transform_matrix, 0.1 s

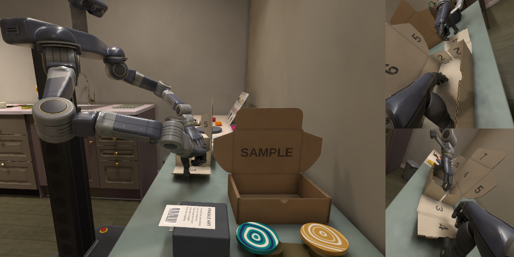R 531 -187 35, 9 22 -97, 33 91 24, 31, tips 15 15 107, 16 78 107, 6 43 74, -10 40 67, -21 39 60. L 499 74 10, 2 -1 -100, -56 83 -2, 96, tips 15 20 118, 21 -111 120, 4 -115 119, -12 -116 116, -28 -113 96. Base. Camera 615 -932 357, -11 97 -21, 99 11 -1
right matrix: -0.941 0.329 0.085 0.531 0.339 0.913 0.225 -0.187 -0.004 0.240 -0.971 0.035; gripper: 0.031; thumb: 0.015 0.015 0.107; index: 0.016 0.078 0.107; middle: 0.006 0.043 0.074; ring: -0.010 0.040 0.067; little: -0.021 0.039 0.060
left matrix: -0.830 -0.558 0.016 0.499 -0.558 0.830 -0.009 0.074 -0.008 -0.017 -1.000 0.010; gripper: 0.096; thumb: 0.015 0.020 0.118; index: 0.021 -0.111 0.120; middle: 0.004 -0.115 0.119; ring: -0.012 -0.116 0.116; little: -0.028 -0.113 0.096
base: 0.000 0.000 0.000

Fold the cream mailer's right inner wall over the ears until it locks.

right matrix: -0.940 0.327 0.096 0.530 0.340 0.905 0.254 -0.170 -0.004 0.272 -0.962 0.049; gripper: 0.027; thumb: 0.017 0.018 0.106
left matrix: -0.831 -0.556 0.005 0.498 -0.556 0.831 -0.005 0.076 -0.001 -0.007 -1.000 0.000; thumb: 0.015 0.012 0.121; index: 0.021 -0.110 0.121; middle: 0.004 -0.113 0.121
